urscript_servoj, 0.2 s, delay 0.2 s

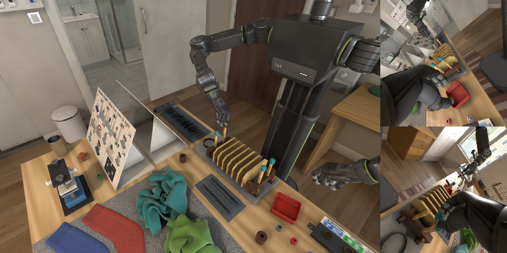R joints 65 50 -82 111 95 -53 -50, 407 -88 187, 12 4 -99, -16 99 2, 11, tips 13 28 104, 20 53 105, 5 51 105, -9 34 48, -18 34 44. L joints 97 85 -119 107 122 -52 -74, 369 341 186, 1 1 -100, -22 98 1, 29, tips 13 -19 104, 20 -60 105, 5 -60 105, -8 -34 55, -18 -33 50. Torso joints 815. Base. Camera 917 368 734, -46 -61 -65, -79 61 -2
servoj([1.1384, 0.8766, -1.4319, 1.9363, 1.6614, -0.9249, -0.8682]) # right
rq_move(219) # right
set_thumb([0.013, 0.028, 0.104]) # right
set_index([0.020, 0.053, 0.105]) # right
set_middle([0.005, 0.051, 0.105]) # right
set_ring([-0.009, 0.034, 0.048]) # right
set_little([-0.018, 0.034, 0.044]) # right
servoj([1.6942, 1.4875, -2.0841, 1.8690, 2.1232, -0.9158, -1.2876]) # left
rq_move(165) # left
set_thumb([0.013, -0.019, 0.104]) # left
set_index([0.020, -0.060, 0.105]) # left
set_middle([0.005, -0.060, 0.105]) # left
set_ring([-0.008, -0.034, 0.055]) # left
set_little([-0.018, -0.033, 0.050]) # left
set_torso([0.815])
set_base([0.000, 0.000, 0.0000])

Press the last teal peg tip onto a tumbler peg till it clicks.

servoj([1.1023, 0.8765, -1.4521, 1.9882, 1.6225, -0.8925, -0.8442]) # right
rq_move(255) # right
set_thumb([0.014, 0.040, 0.100]) # right
set_index([0.019, 0.046, 0.103]) # right
set_middle([0.005, 0.045, 0.103]) # right
set_little([-0.018, 0.035, 0.043]) # right
servoj([1.6940, 1.4871, -2.0841, 1.8690, 2.1232, -0.9148, -1.2877]) # left
rq_move(164) # left
set_ring([-0.008, -0.034, 0.054]) # left
set_little([-0.018, -0.033, 0.049]) # left
set_base([0.000, 0.000, -0.0001])
